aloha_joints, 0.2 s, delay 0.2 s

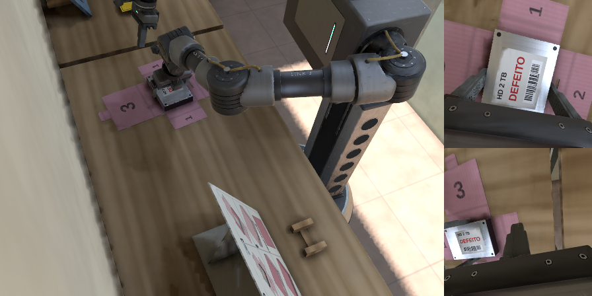R joints 69 53 -62 101 -83 -12 -56, 557 -338 86, 26 21 -94, 17 -97 -17, 0. L joints 81 -13 -98 66 -61 -5 -92, 506 -177 20, 6 -34 -94, -98 -17 0, 101. Torso joints 761. Base. Camera 690 766 1062, -22 -52 -82, -95 32 4
[1.418, -0.235, -1.710, 1.147, -1.063, -0.082, -1.613, 0.92, 1.203, 0.926, -1.089, 1.766, -1.445, -0.208, -0.978, 0.00, 0.761, 0.000, 0.000, 0.000]

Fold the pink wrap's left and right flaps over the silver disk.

[1.422, -0.236, -1.708, 1.147, -1.068, -0.079, -1.610, 1.00, 1.203, 0.926, -1.089, 1.766, -1.445, -0.208, -0.978, 0.00, 0.761, 0.000, 0.000, 0.000]
